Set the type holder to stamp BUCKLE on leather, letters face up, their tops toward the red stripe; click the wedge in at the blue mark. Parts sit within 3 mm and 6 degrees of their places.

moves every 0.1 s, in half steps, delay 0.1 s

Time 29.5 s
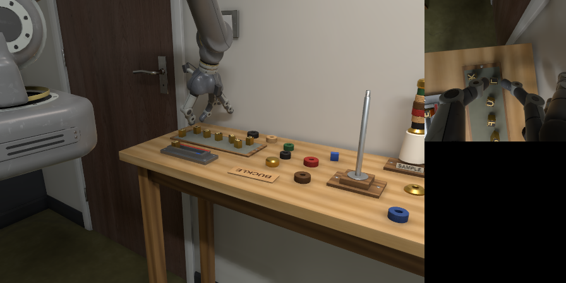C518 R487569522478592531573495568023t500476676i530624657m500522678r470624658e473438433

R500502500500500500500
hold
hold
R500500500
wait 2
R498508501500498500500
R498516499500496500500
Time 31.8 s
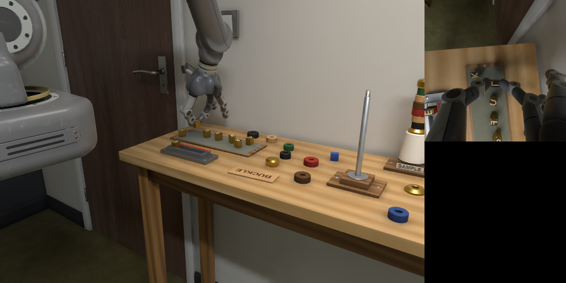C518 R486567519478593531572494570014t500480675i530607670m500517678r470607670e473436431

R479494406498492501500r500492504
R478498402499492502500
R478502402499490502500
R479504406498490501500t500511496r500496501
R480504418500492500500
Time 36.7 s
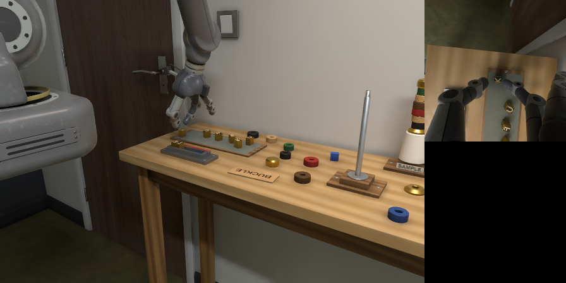C518 R474569513473593524557495582027t500474676i530622659m500525678r470624657e471434430

R501502502
R500502500
hold
hold
hold
hold
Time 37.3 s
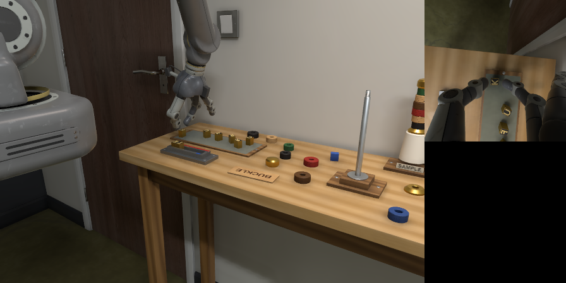C518 R474569514473593525557495582027t500474676i530622659m500525678r470624657e471435431

R500508500500498500500
R500516500500496500500
R500520500
R502518499t500504500i500503497m500496500
R500514500t500505500m500495500
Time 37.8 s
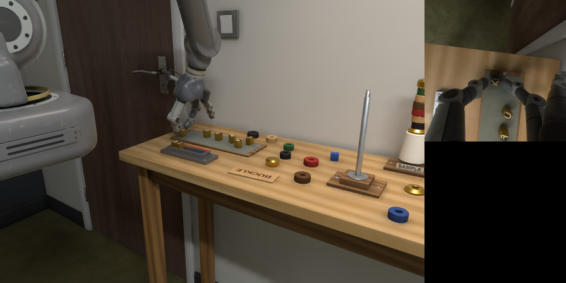C518 R474573514473593524556495583027t500474676i530622659m500525678r470624657e473437432

R500510500
R500506500t500505500i500503497m500495500
Rt500505500m500495500
Rt500501500m500499500
Rt500504498i500502498m500493497r500498502
R500498500t500508496i500499501m500486494r500495504
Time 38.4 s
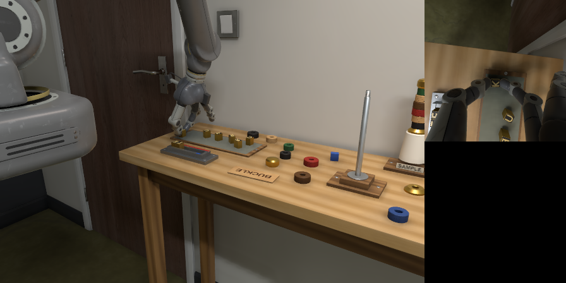C518 R474575514473593524556495583017t500479676i530621661m500520679r470624657e473438433

R500488500t500511496i500495504m500483493r500492506
R501474498t500510496i500493505r500492506
R502462485t500511496i500492506m500483493r500492506
R504458468500502500500i500492505r500492505
R508466436500504500500i500492505r500492505
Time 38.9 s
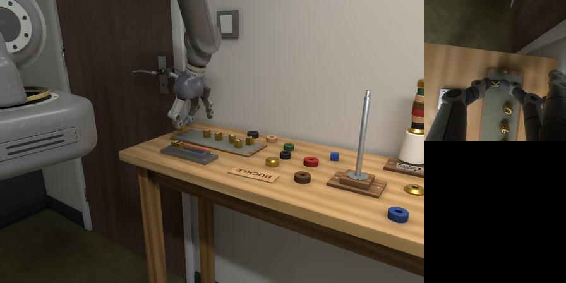C518 R475569512473593525556494583014t500480675i530612667m500518677r470614665e472435430

R511482408498504501500i500494504r500492505
R514494397499506502500i500493504r500494504
R514502397499506502500r500494504
R512506406500506500500i500497502r500494504
R509506417500504500500i500497501r500493504
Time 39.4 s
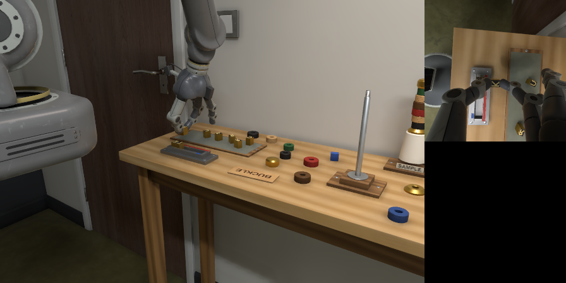C518 R478565487475593526560494580014t500480675i530601674m500518677r470603672e473423414

R506506445498502501500r500493504
R505506472498502501500
R502504491i500497501r500496502
R499502498i500496502
hold
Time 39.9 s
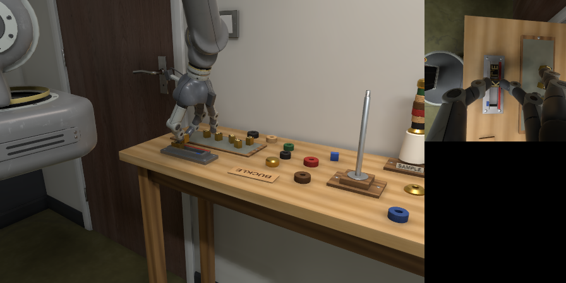C518 R480567476475593527562494578014t500480675i530598675m500518677r470595676e475421407

hold
hold
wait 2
R498506501
R498514501
R498518501500502500500
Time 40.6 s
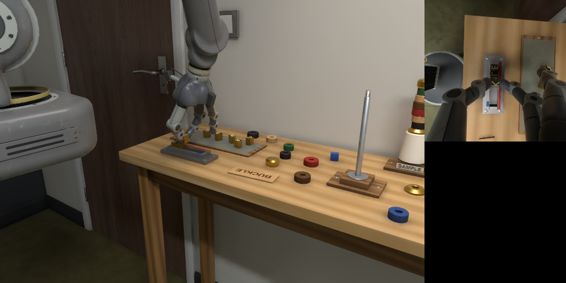C518 R479568476475593526562495578014t500480675i530595676m500518677r470594676e475421407

R500516500
R499514498
R500512500
R498510501
R497506503
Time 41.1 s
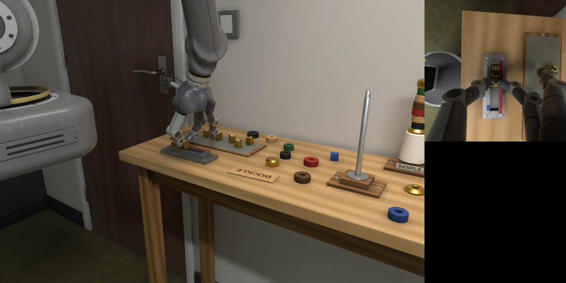C518 R479572476475593526563495578014t500480675i530595676m500518677r470594676e478424409

hold
R496500501t500508497m500487495
R498502501t500503499m500496499
Rt500499500m500501500
Rt500498500m500502500
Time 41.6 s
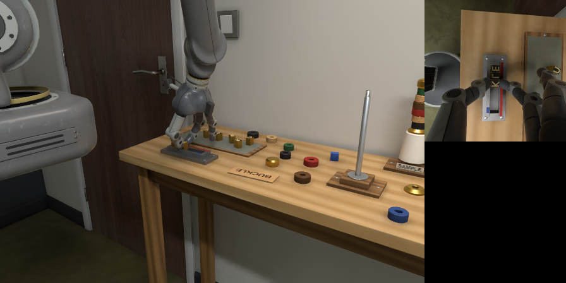C518 R479573477475593526563494578015t500480675i530595676m500519678r470594676e478424409

Rt500497500m500503500
Rt500497500m500504500
hold
Rm500504501
hold
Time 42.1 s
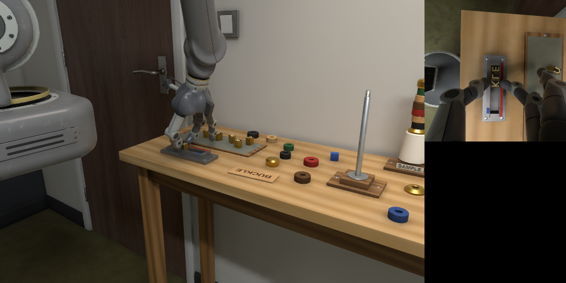C518 R478573477475593526563494578022t500476676i530595676m500522677r470594676e478424409

R500498500i500530480r500530480
R500488500t500503499i500528482m500496499r500528482
R500478500t500499500i500523484m500498500r500524483
R500470500500502500500t500502500i500507494m500496499r500508494
R504468501500508500500t500499501i500503497m500501501r500504497
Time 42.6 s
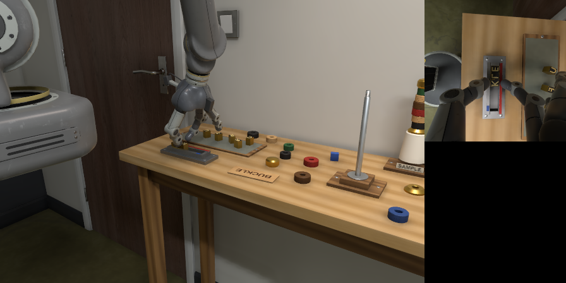C518 R478570477475593527563494578022t500477675i530623659m500522678r470622659e477423409

R513480503500524500500
R520494505500542500500
R531500508502564499500
R540500510502580499500
R542498511502586499500
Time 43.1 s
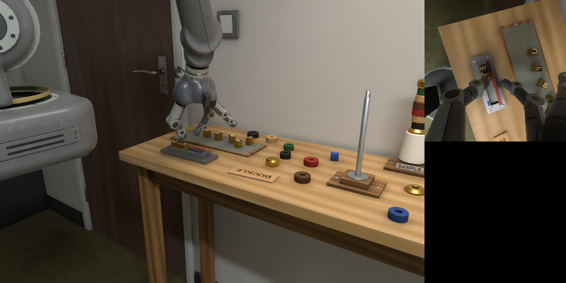C518 R485566479488593535589494546023t500476676i530624657m500522678r470625657e472418407

R540500512499586498500
R536500511499574498500
R528498511501558498500
R525500508499548498500
R523500508499546498500e441502549
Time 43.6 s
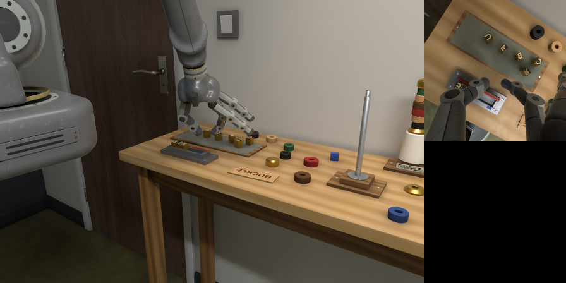C518 R495566481513593535598495479023t500476676i530624657m500523678r470625657e461416414

R522500511499546496500e437506552
R521500509499544496500e432512555
R521500509499544498500e426518557
R523500508499546498500e425524559
R523500510499544498500e425530559
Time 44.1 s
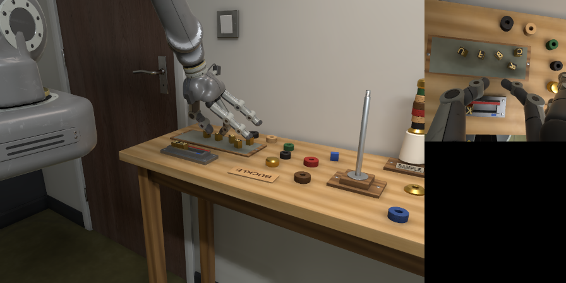C518 R501566484526593526579494439023t500476676i530624657m500523678r470625657e444419428

R526500512498550499500e420542565
R530502513498562499500e415558570
R535500514499566498500e414574575
R539500514499570498500e419594577
R542500518499578498500e435608575
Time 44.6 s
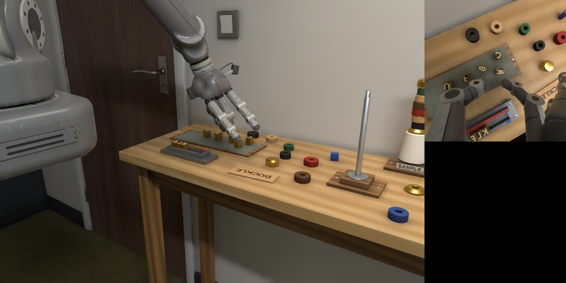C518 R510566486536593507534495406023t500476676i530624657m500523678r470625657e424432446

R544500519499580498500
R546502519499580498500
R543504515499574498500
R537506513500562500500
R529508509500550500500
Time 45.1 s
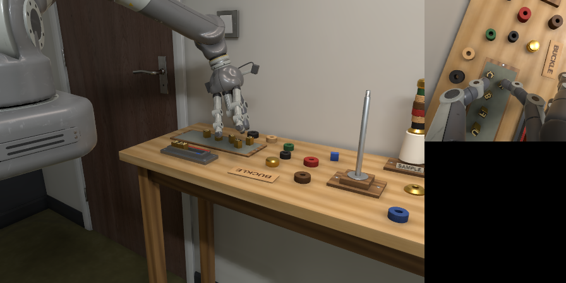C518 R522566491532593481461494408023t500476676i530624657m500523678r470625657e417461463

R522508505500534500500e529550515
R513510503500520500500
R507510502502510499500
R504508499502504499500
hold
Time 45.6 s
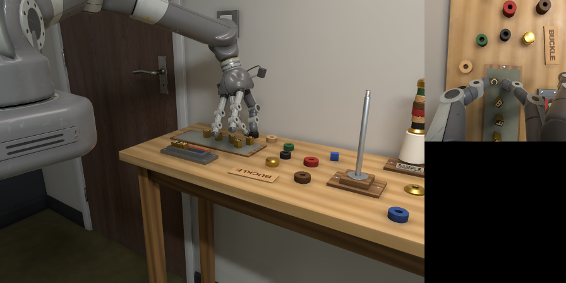C518 R526569492526593474439495421023t500476676i530624657m500523678r470625657e425473467

R500502500
hold
hold
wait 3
R500508500500502500500
R502516499500504500500
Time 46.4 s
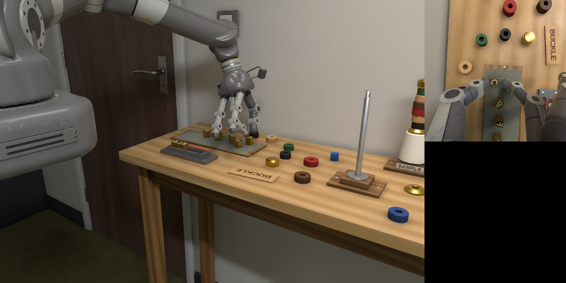C518 R526569492526593474439495421023t500476676i530624657m500523678r470625657e425473467

R502520499
R500520500t500505500m500495500
R500516500500500500500t500506500m500494500
R500512500t500506500m500494500
Rt500501499m500498499
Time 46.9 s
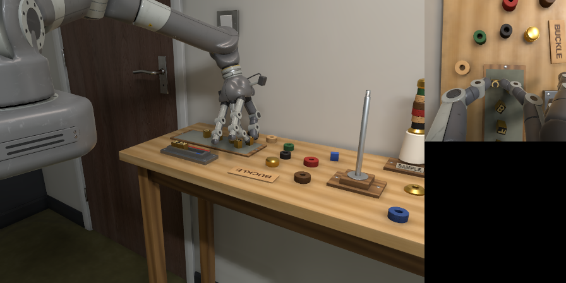C518 R526574492526593473438495422017t500479676i530624657m500520679r470625657e426477467

Rt500505498i500497503m500491496r500497502
Rt500509496i500494505m500485493r500493506
Rt500512495i500493506m500482492r500493506
R500498500i500492506m500483493r500492506
R500486500i500492506r500492506
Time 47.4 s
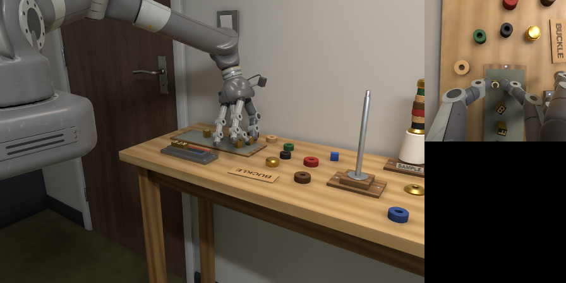C518 R526575492526593473438495422014t500480676i530619662m500518678r470619662e426477468

R498474501i500492506r500492506
R489462497i500492505r500492505
R472458489i500492505r500492505
R444466478i500492505r500492505
R417480468i500492505r500492505
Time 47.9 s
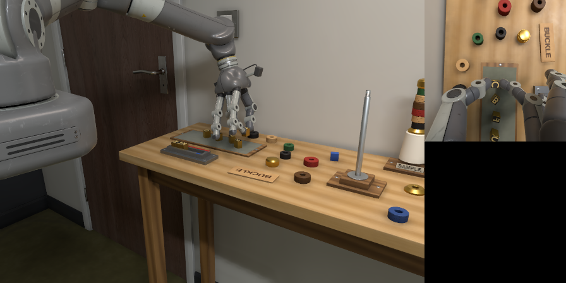C518 R522566490526593474438495422014t500480675i530606670m500518678r470606671e422471466

R403492464i500492504r500493504
R398498461
R398502461i500495502
R403504462
R415506467
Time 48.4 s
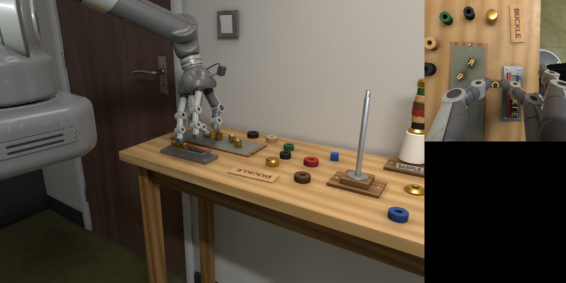C518 R495565480526593474438496422014t500480675i530597675m500518678r470599675e397462460

R431506473
R457506485
R480506493
R493506498
hold
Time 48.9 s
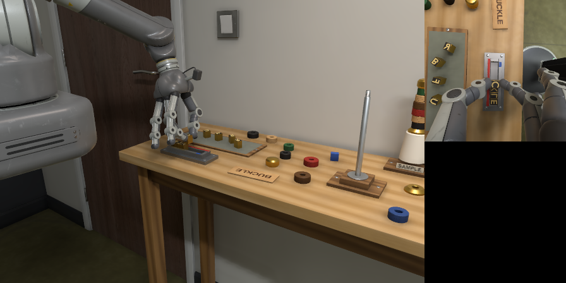C518 R481567475526593473438495422014t500480675i530596676m500518678r470598675e384460454

hold
hold
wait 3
R502506499
R504512499
R504516499
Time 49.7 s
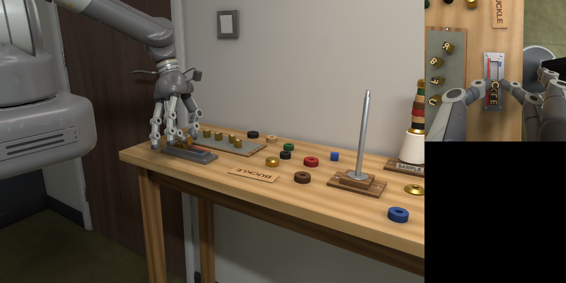C518 R481568475526593473438495422014t500480675i530596676m500518678r470598675e384460454

R502518499
R500516500
R500512500
R498508501
R497504503
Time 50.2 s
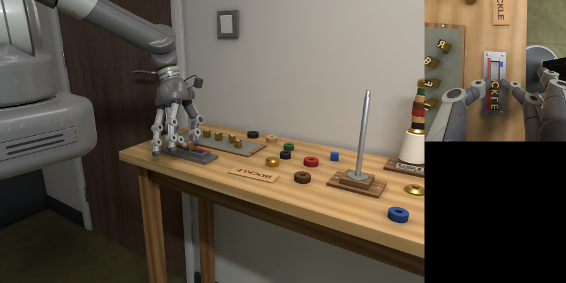C518 R482572475526593473438495422014t500480675i530596676m500518678r470598675e385463455

R497502503
R496502501t500508497m500487495r500499500
R498502501t500503499m500495499
Rt500499500m500501500r500501500
Rt500498500m500502500r500501500
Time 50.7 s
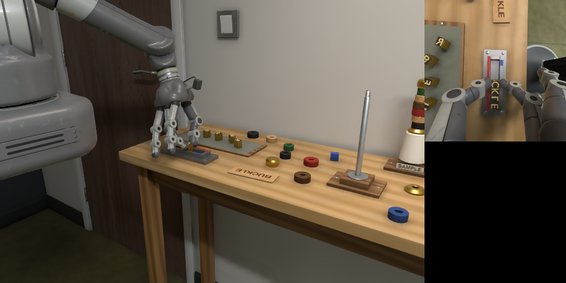C518 R481573475526593473438495422015t500480676i530596676m500518678r470597675e384464455

Rt500497500m500504500
R500502500t500497500m500504500
Rm500504500
Rm500504501
Rm500504501
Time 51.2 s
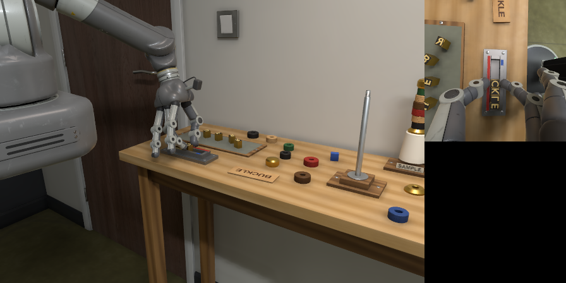C518 R481573475526593473438495422022t500476676i530596676m500521677r470599675e384464455

R500498500i500505497r500505497
R500488500t500499500i500515491m500501500r500514491
R500478500i500520488r500515490
R500470500500496500500t500499500i500519488r500516489
R501468502500490500500t500499500i500511493r500513490
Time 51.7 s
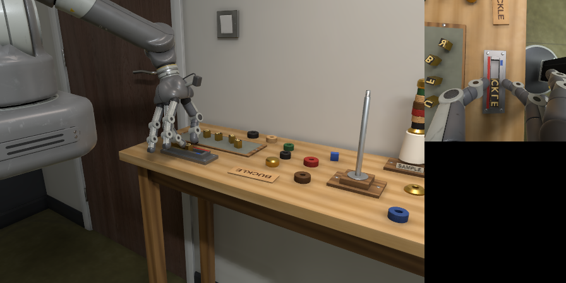C518 R481570476526593473438495421026t500475676i530612666m500524678r470612667e384462455

R505480509500476500500i500508494r500510492
R507494517500458500500i500506495r500506495
R509500527500434500500
R511498534500416500500
R514498536500408500500
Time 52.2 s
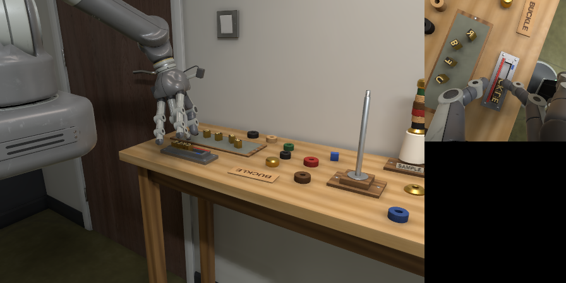C518 R483566481534593486476494403027t500474676i530623658m500524678r470624657e384453451

R516500537502408499500i500501499
R515500533502420499500
R511498526502434499500
R509498525502438499500
R511498526502440501500
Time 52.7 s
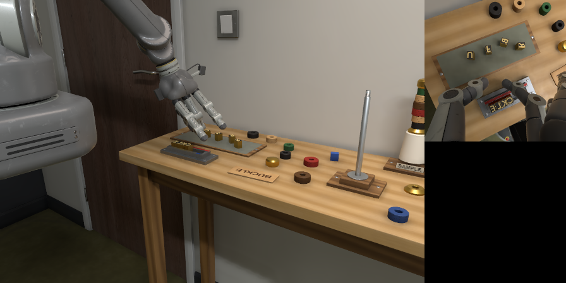C518 R486567490535593514551494414027t500474676i530625657m500524678r470624657e403432444

R512498524501442502500e610460469
R512498524501444502500e599472469
R511498524502444501500e599480469
R512498524502444501500e596486472
R514498523501444502500e589494476
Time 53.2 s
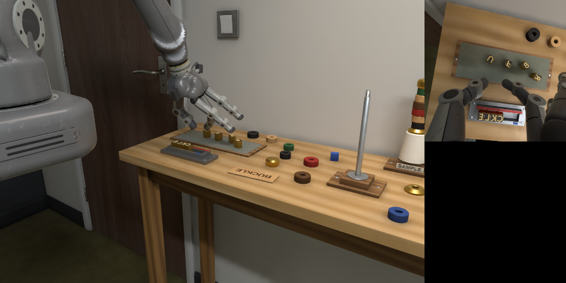C518 R489566498522593530589493454027t500474676i530625657m500524678r470624657e431423436

R514498527501442502500e587502477
R515500531501432504500e589512478
R518500535501424504500
R519502532501430504500
R514504527501442502500
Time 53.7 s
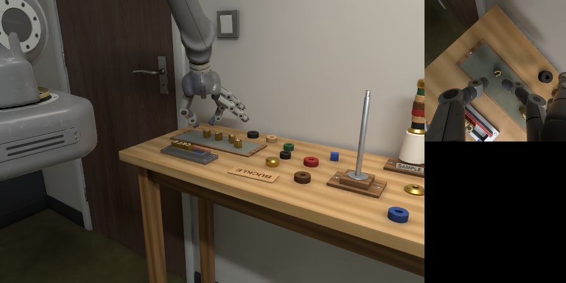C518 R493566506500593536598494516027t500474676i530625657m500524678r470624657e453424431

R510508520501456502500
R508510514501470502500
R506510507501484502500
R501508502501494502500
R500506500
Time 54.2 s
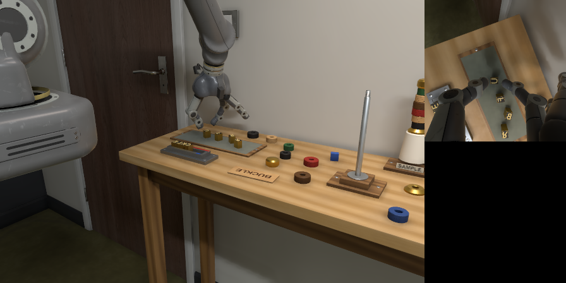C518 R495569510487593534588495547027t500474676i530625657m500524678r470624657e464431433

R501502502502500499500
hold
R500500500
hold
hold
hold
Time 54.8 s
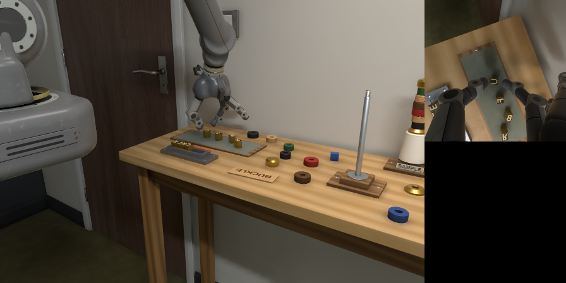C518 R495569511487593535588494547027t500474676i530625657m500524678r470624657e465432433

R498508501
R498516501
R500520500
R502520499t500505500m500497500
R502516499m500496500
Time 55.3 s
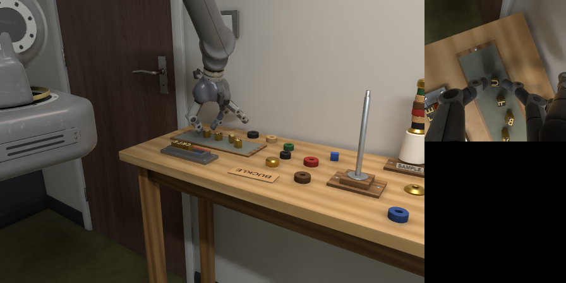C518 R494573511487593535588495547027t500474676i530625657m500524678r470624657e466433434

R500510500t500505500m500496500
Rt500505500m500496500
R499502498t500505500m500496500
Rt500501500m500499500
Rt500504498i500497503m500493497r500498502
R500498500t500508496i500494505m500486494r500493506
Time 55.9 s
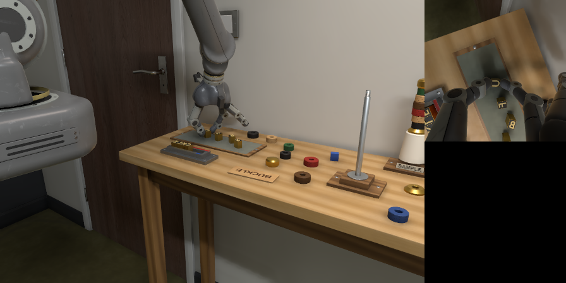C518 R495575511487593535588494547017t500480676i530625657m500520678r470624657e467435434

R500488500t500511495i500493506m500483493r500493506
R500474500i500492506r500492506
R499462496500506500500t500511496i500492506r500492506
R498458492500514500500i500492506m500483494r500492506
R493468483500532500500i500492505r500492505
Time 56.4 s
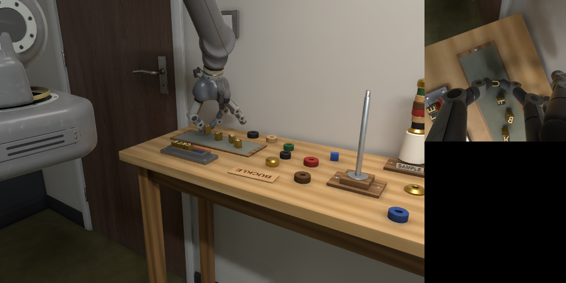C518 R495570510488593535589494545014t500481675i530615664m500519677r470615665e465432432

R489482474498552501500i500492505r500492505
R486492464498568501500i500492505r500492505
R485498460500580500500i500492505r500492505
R488500462499576498500i500492504
R489500468499564498500
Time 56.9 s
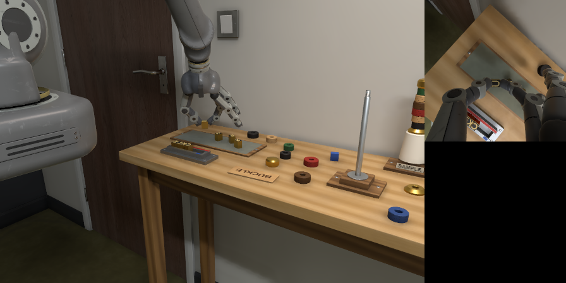C518 R492565503507593536600496493014t500481675i530603672m500519677r470603673e450422430

R490500472499558498500i500495502
R491500473498556499500e412506528
R489500476498554499500e412512528
R491502475499554498500e407520531
R491502475499554498500e397532534
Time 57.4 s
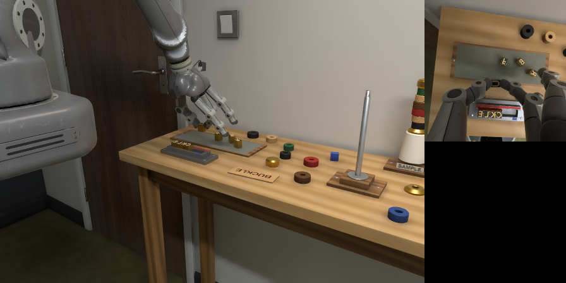C518 R490565494525593526580495440014t500481675i530596676m500519677r470599675e428422435

R491500475498556499500e388546536
R493500475498558499500e385558535
R493500475498558499500e391568533
R492500469498568499500
R490500463499584498500
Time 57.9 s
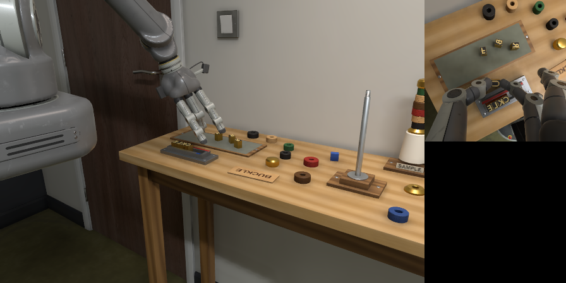C518 R488565486535593509536495407014t500481675i530596676m500519677r470599675e401433444

R490500463499588498500
R493500465498584499500
R496502468496572499500
R495506472496558501500
R497508480498544501500
